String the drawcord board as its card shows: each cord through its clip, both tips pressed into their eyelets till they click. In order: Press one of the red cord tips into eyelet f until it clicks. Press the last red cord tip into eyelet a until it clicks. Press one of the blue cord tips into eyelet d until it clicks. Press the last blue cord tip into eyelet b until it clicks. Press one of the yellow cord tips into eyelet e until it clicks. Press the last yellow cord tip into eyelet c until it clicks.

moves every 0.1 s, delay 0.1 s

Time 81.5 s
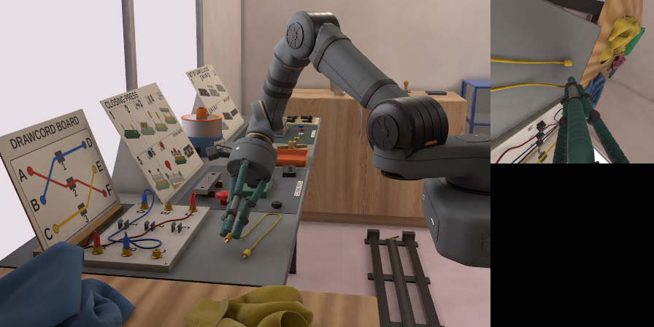C515 R487599511475568431576470442015e529504531

R484484512514491503500
R483484513515492503500
R483485514515492503500
R483485515515492504500
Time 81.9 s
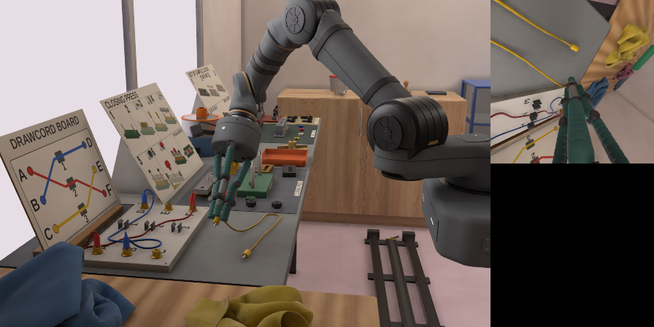C515 R480592517480581444584485448015e527498522

R483485515516492504500
R483484514516492504500
R483484513516492503500
R482484514515492503500
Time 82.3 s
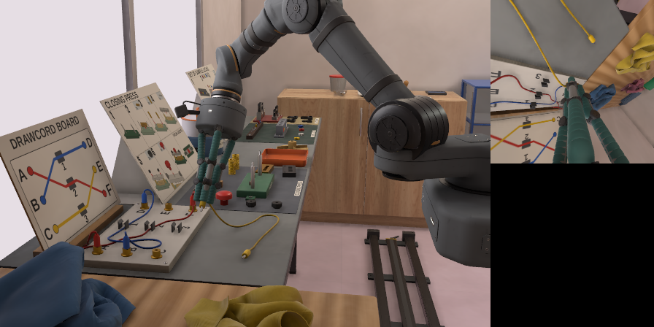C515 R473585523481591462590501457015e526493515

R482484515515491504500
R483484515516491504500
R483484514516492504500
R482484514516492503500
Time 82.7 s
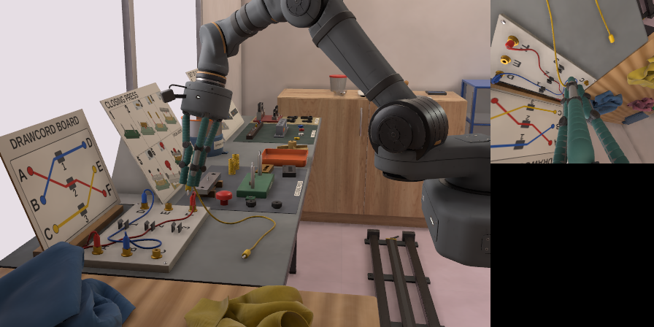C515 R465578529479596481595515471015e525490509

R482485515516492503500
R484487516516492503500
R486490517516492504500
R488494519516491504500
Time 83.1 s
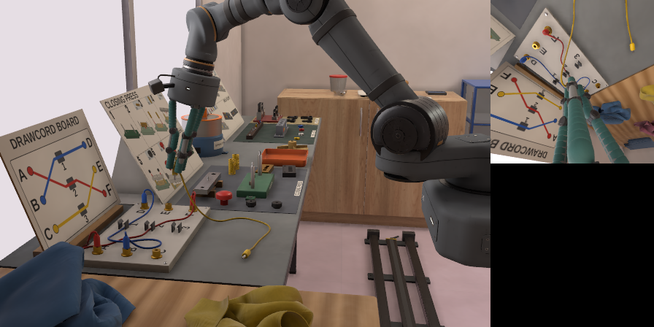C515 R458573536476597501596524488015e525489504

R490498521516491504500
R492502523516492503500
R493505523516492503500
R495508524516492504500
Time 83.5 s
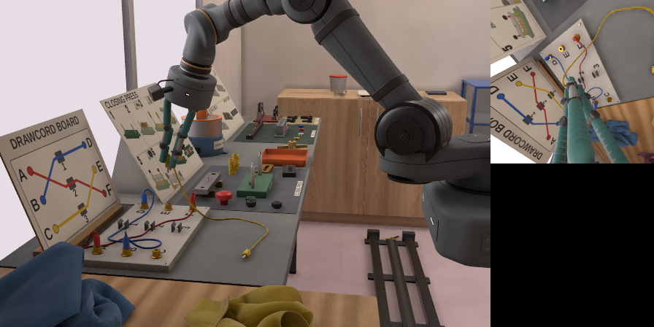C515 R454573546469593520595530507015e525490500

R496511525516492504500
R497512525516492503500
R497513524515492503500
R498517520512494503500
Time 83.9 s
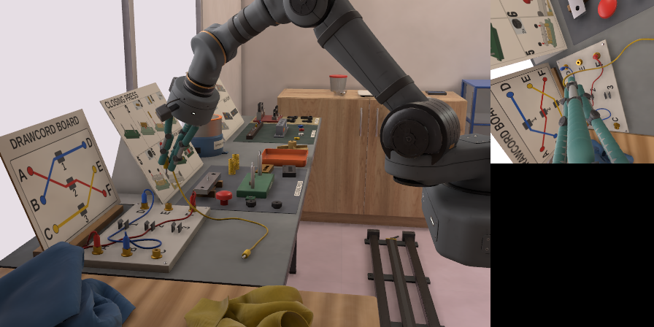C515 R452578556461585536591531526015e526492499

R500523516508496502500
R500528511505498501500
R501530507
R501528505
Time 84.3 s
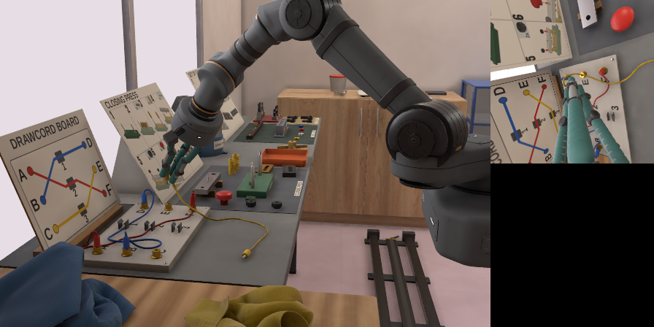C515 R452590561458581541590531532015e524498501

R501523504500500500500
R500514502
R501505501
hold
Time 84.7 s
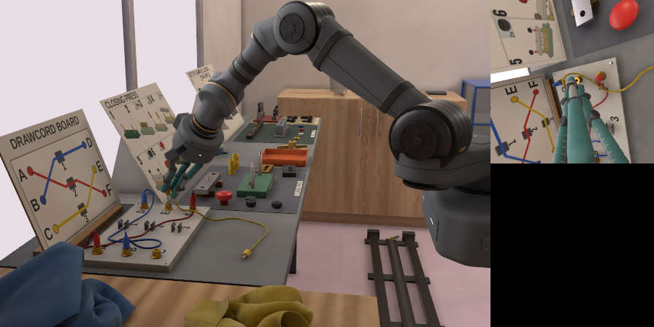C515 R452596563457581541590531532015e522503503

hold
hold
R500503500
R500506500
R500507500
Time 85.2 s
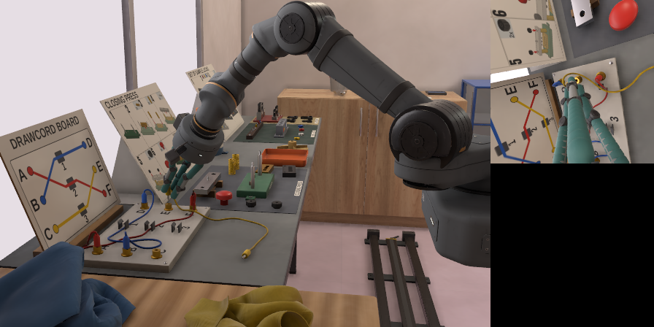C515 R452597563458581541590531532015e522503503

R500507500
R500507500
R500506500
R500507499
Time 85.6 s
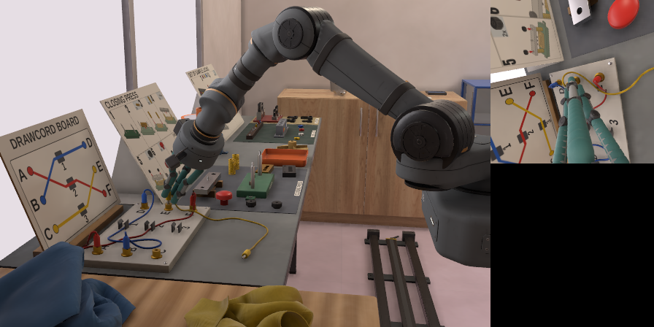C515 R452600563458581541590531532015e522505503

R500509499
R501509499
R501510499
R501512499
